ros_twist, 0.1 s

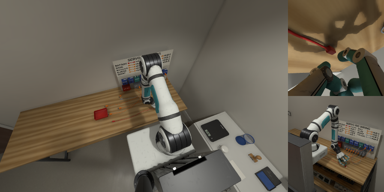R 434 -168 42, -2 -66 -75, -2 -75 66, 38, tips 0 28 100, 18 -6 147, 16 22 108, -15 20 107, -17 -6 147. Camera 11 163 949, 53 -19 -83, -33 -95 0

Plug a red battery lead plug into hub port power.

twist: {linear: {x: 0.000, y: -0.001, z: -0.060}, angular: {x: -0.01, y: 0.01, z: -0.04}}
gripper: {position: 0.038}
thumb: {thumb_x: 0.000, thumb_y: 0.000, thumb_z: 0.000}
index: {index_x: 0.000, index_y: 0.000, index_z: 0.000}
middle: {middle_x: 0.000, middle_y: 0.000, middle_z: 0.000}
ring: {ring_x: 0.000, ring_y: 0.000, ring_z: 0.000}
little: {little_x: 0.000, little_y: 0.000, little_z: 0.000}
